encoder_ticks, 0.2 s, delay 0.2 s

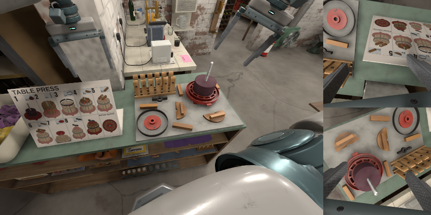R joints 20 111 -4 110 -55 81 -116, 433 -505 373, 21 26 -94, 69 64 33, 128. L joints 109 14 -90 79 -73 98 -114, 640 21 334, 0 0 -100, 0 100 0, 128. Torso joints 669. Base. Camera 124 -37 610, 58 -28 -76, -44 -90 0
2273,3315,2000,3302,1424,2975,729,128,3286,2211,1020,2945,1219,3158,747,128,669,0,0,2048

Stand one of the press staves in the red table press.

2416,3236,1859,3270,1422,2974,855,128,3286,2211,1020,2945,1219,3159,747,128,668,0,0,2048
